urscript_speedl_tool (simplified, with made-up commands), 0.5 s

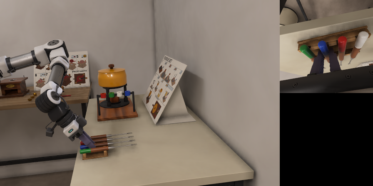R -200 417 876, 56 82 11, -19 0 98, 14. Base. Camera 445, -1 25 97, 100 6 0

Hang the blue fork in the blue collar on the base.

speedl(in_tool([-0.093, 0.027, -0.098, 0.02, -0.04, -0.44]), a=5)
rq_move(239)
set_base([0.000, 0.000, 0.000])
